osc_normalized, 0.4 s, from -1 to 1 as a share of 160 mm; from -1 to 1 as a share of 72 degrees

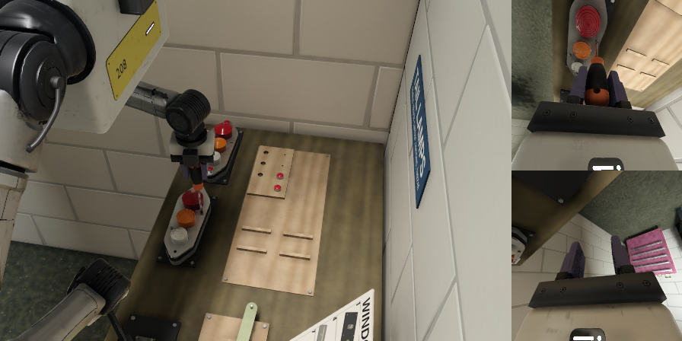R -4 -207 116, -38 23 -90, -51 -86 0, 44. L 107 135 193, 0 0 -100, 99 17 0, 31. Camera 423 -656 1010, -15 70 -70, 98 20 -1

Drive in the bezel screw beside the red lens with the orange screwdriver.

[0.000, 0.000, 0.000, 0.000, 0.000, 0.000, 0.06, 0.002, 0.002, 0.000, -0.003, -0.003, 0.502, 0.99]
